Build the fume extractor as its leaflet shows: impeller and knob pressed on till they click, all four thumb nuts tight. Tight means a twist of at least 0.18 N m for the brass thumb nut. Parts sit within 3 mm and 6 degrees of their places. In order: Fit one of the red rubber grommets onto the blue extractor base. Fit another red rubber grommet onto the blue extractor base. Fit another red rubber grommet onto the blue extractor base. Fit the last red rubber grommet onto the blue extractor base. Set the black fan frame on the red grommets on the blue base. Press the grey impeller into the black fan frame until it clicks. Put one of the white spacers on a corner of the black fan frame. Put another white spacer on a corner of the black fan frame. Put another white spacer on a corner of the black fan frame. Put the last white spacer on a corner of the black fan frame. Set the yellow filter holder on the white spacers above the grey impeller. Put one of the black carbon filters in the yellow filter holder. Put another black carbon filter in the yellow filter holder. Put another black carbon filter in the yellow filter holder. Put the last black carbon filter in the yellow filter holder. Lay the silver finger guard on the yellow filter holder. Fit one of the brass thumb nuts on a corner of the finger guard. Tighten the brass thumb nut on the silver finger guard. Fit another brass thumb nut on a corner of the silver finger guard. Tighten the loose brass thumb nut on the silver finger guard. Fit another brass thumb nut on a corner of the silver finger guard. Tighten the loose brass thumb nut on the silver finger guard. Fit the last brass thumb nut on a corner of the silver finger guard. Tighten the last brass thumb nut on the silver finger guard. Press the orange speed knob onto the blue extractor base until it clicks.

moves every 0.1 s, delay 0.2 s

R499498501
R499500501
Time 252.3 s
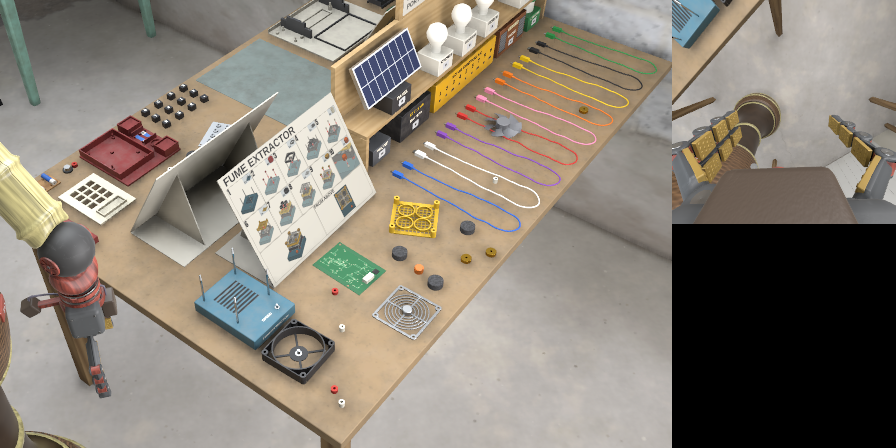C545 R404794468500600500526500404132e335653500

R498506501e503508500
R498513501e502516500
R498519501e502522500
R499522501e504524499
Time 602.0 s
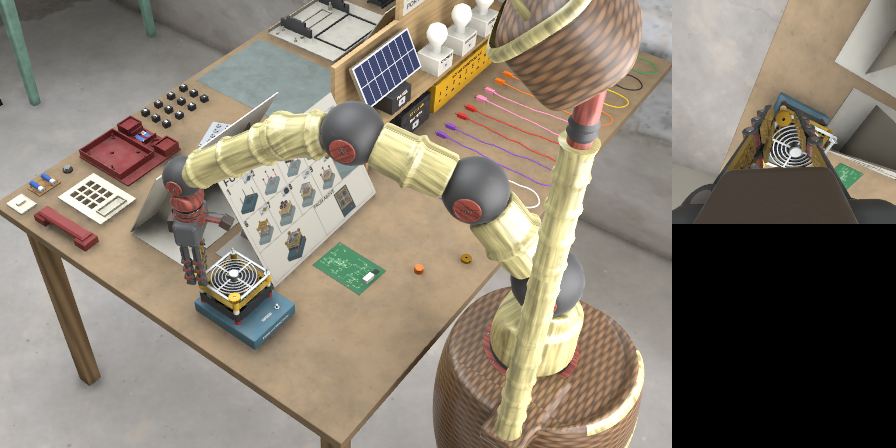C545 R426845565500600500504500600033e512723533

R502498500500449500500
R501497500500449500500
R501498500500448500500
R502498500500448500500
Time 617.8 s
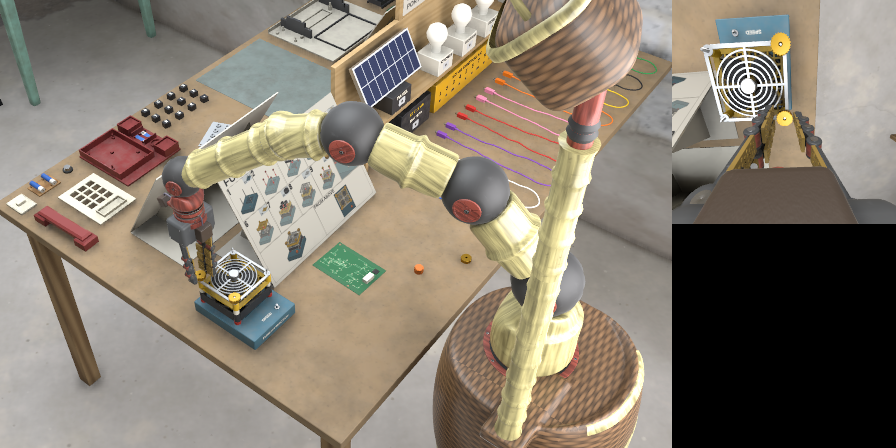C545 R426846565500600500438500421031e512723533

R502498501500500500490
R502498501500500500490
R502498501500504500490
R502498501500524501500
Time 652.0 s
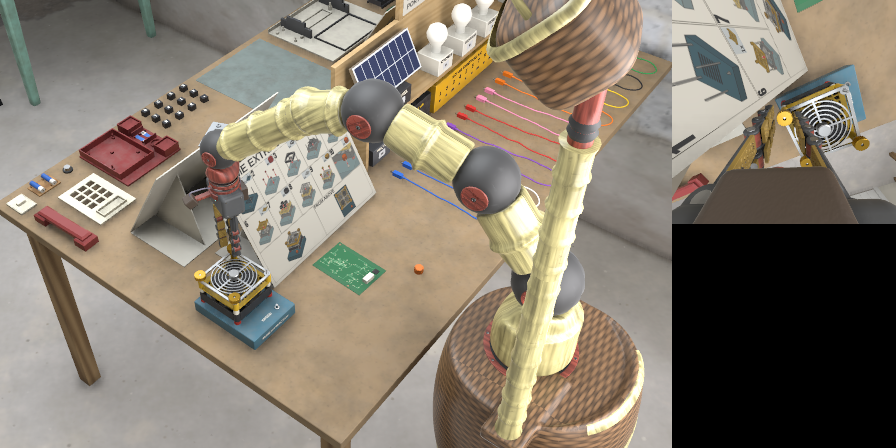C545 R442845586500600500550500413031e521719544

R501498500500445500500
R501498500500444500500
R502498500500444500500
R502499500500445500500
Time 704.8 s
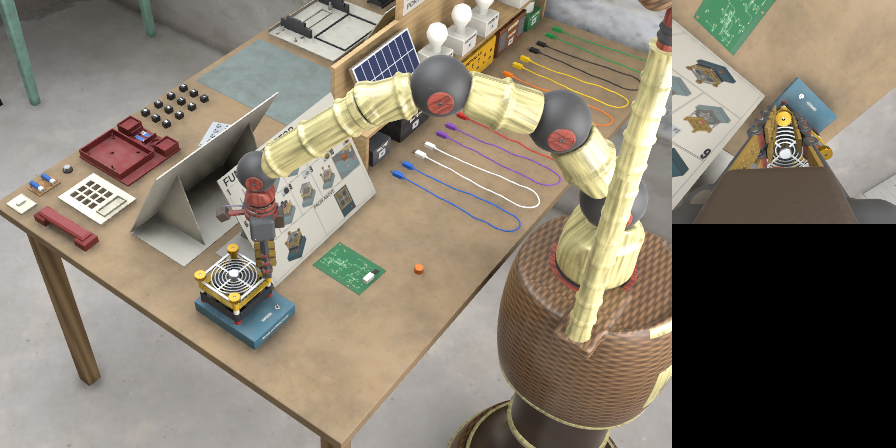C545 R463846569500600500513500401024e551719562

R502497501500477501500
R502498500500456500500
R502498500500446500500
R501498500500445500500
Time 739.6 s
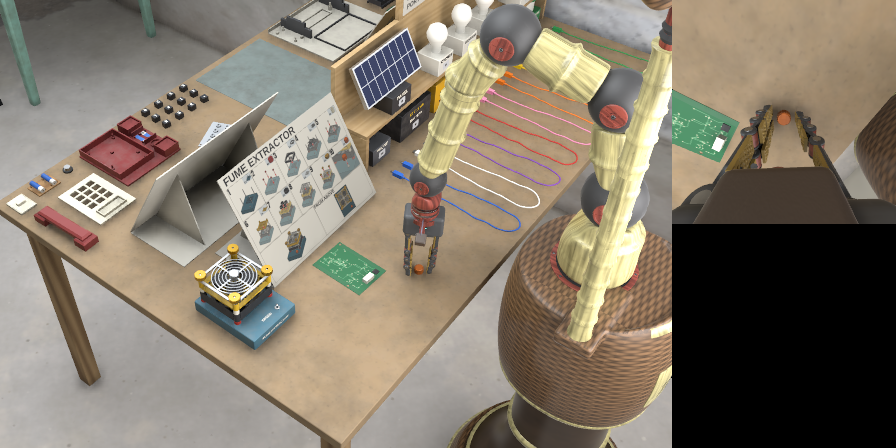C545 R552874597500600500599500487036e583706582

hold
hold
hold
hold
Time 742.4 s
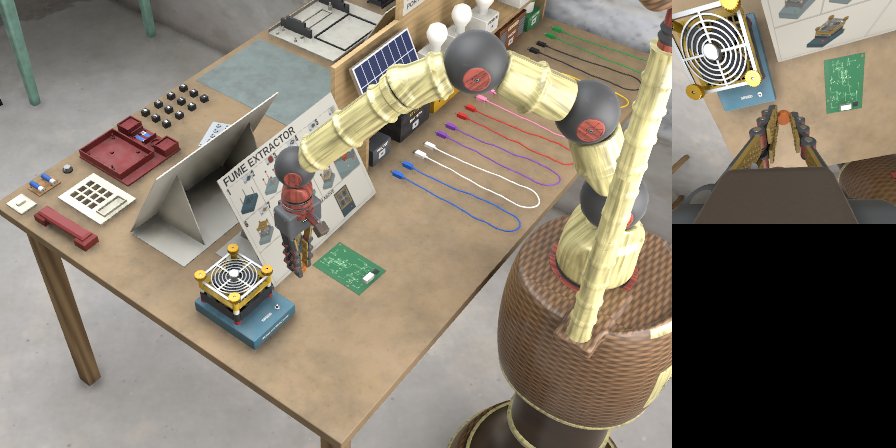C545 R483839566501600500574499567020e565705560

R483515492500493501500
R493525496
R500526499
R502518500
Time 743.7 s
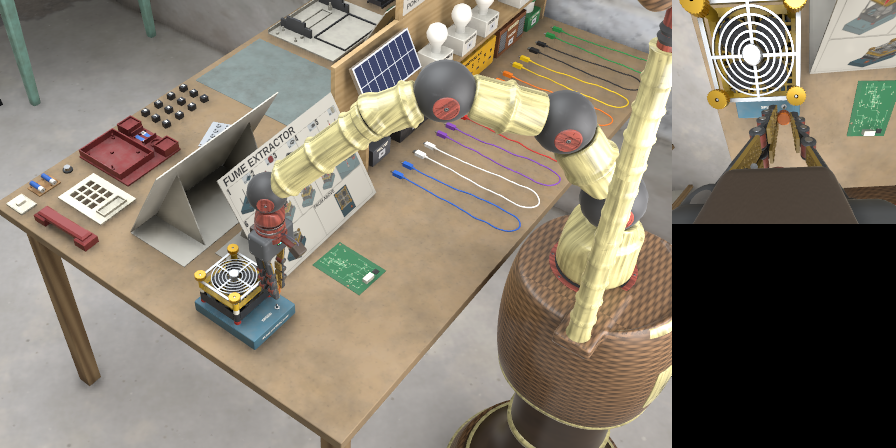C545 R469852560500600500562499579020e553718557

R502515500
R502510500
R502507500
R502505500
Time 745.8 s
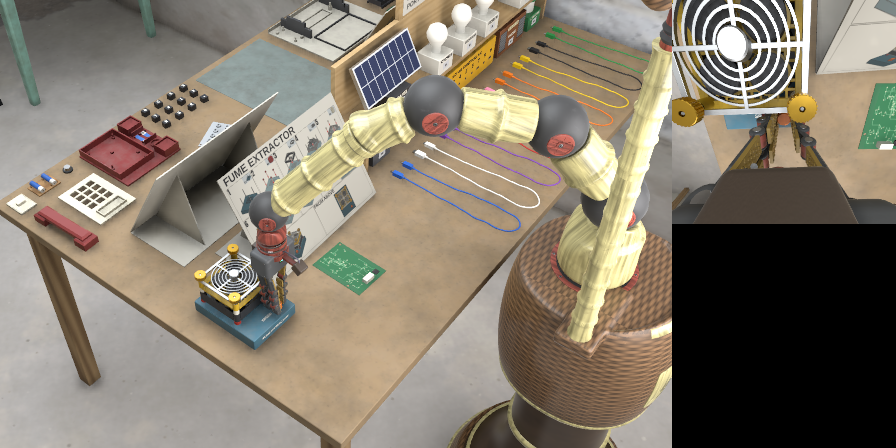C545 R469864560500600500561500579020e548726558

hold
hold
R502496499
R502497499
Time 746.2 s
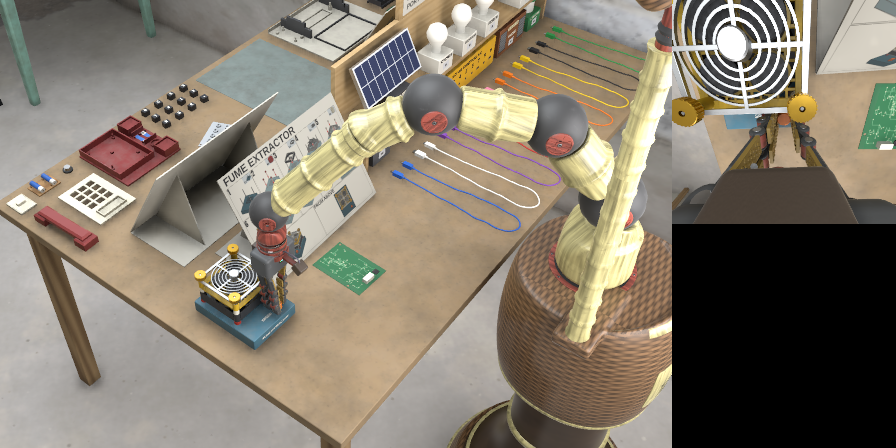C545 R469864560500600500561500579020e548725558

R502498499
hold
hold
R502498499500500500514
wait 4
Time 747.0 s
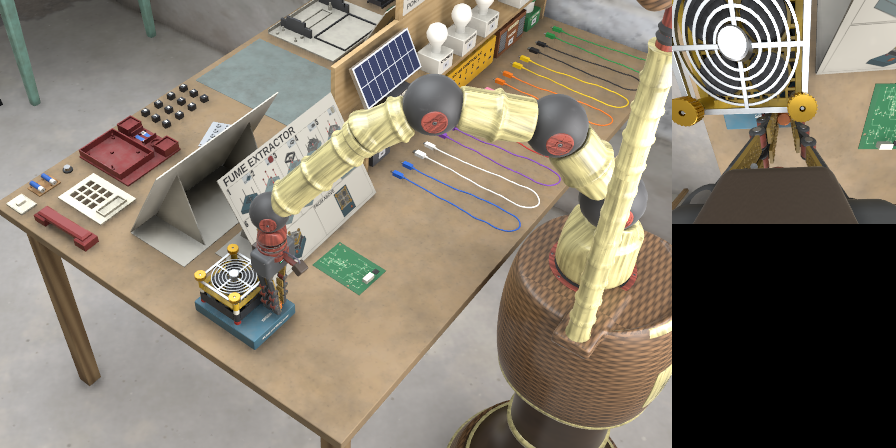C545 R469864560500600501561499579020e548725557

hold
hold
hold
hold
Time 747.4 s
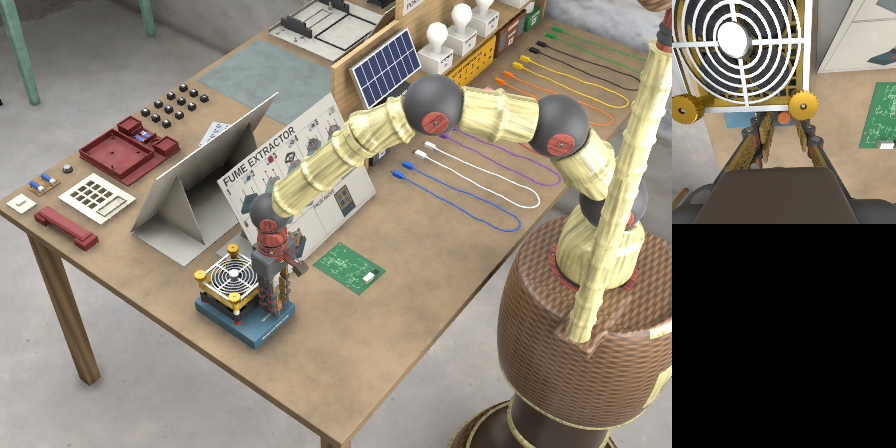C545 R469864559500600500561500579034e549725557

hold
hold
hold
R501497500
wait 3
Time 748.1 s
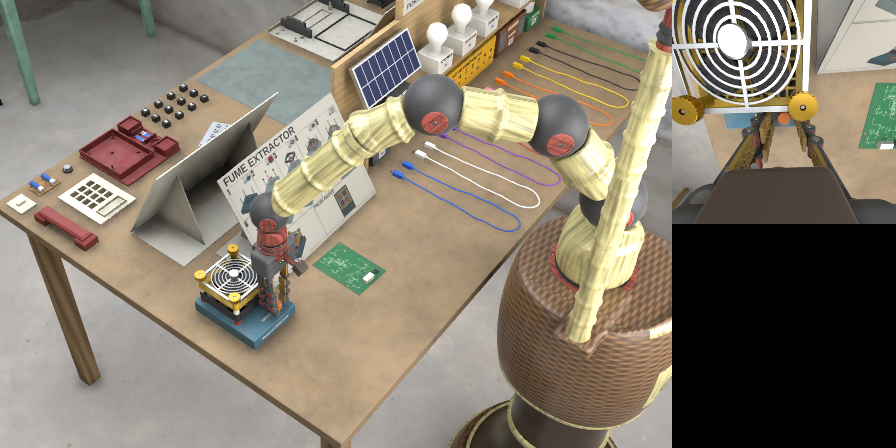C545 R469864559500600500561500579034e548725558

R502490500
R502480500
R501469501
R502462501
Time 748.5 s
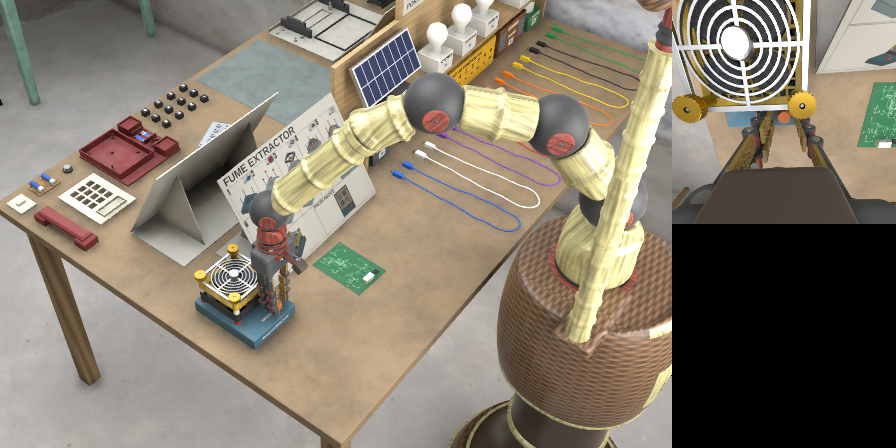C545 R469862559500600500561500579034e549724558

R502455500
R503451500500500500540
R507450499500500500540
R512452499500501499540
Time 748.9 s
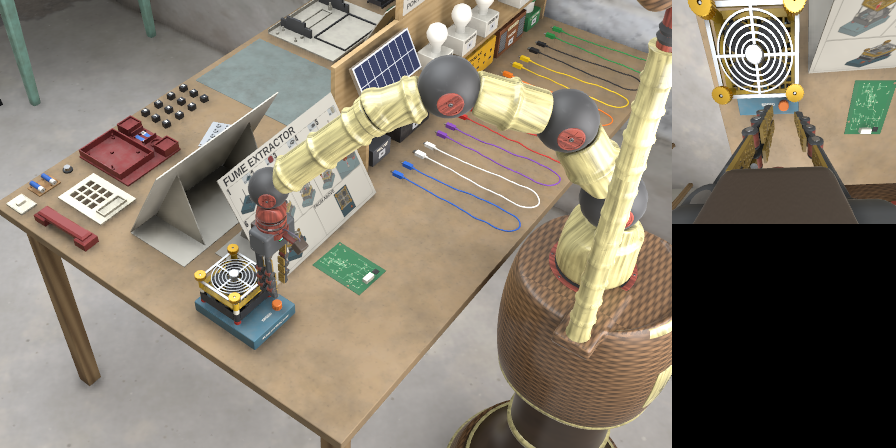C545 R469845560500600500561500579034e554715557

R516456499500501499540
R517462500500500499540
R515471500500500499538
R511479500
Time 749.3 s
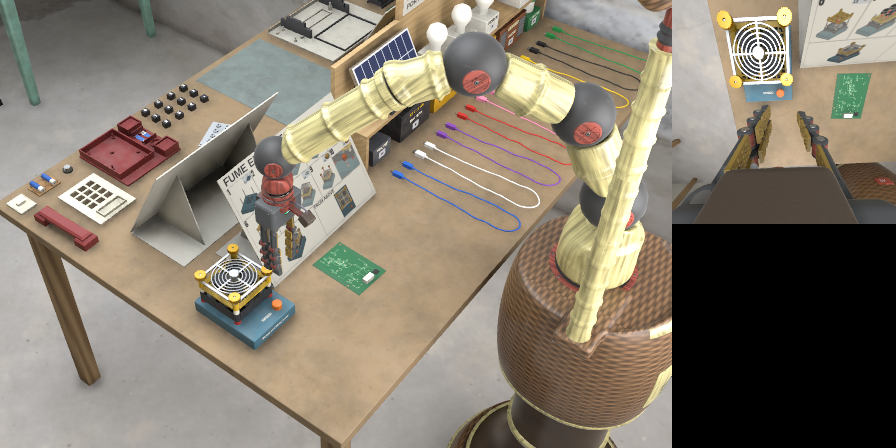C545 R474826559500600500562500579046e564704557

R506489500
R502495500
hold
hold
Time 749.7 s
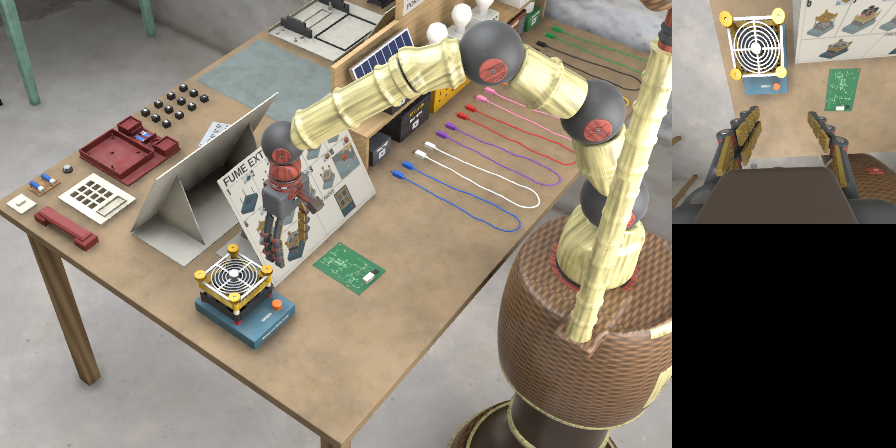C545 R478819559500600500562500579077e570698557

hold
hold
hold
hold
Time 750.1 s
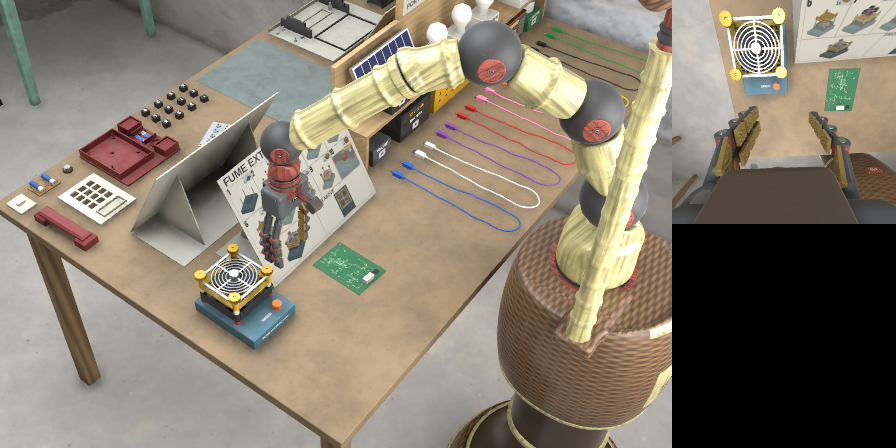C545 R477819559500600500562499579080e570698557

hold
hold
hold
hold
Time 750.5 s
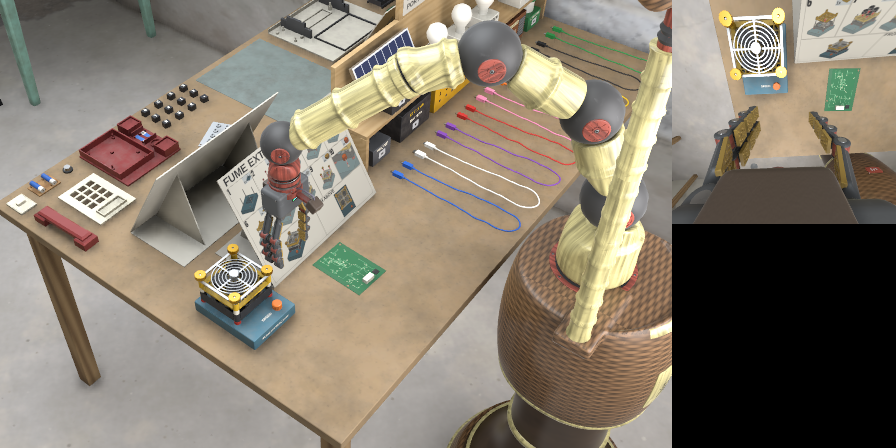C545 R477819559501600500562499579080e570698557

done
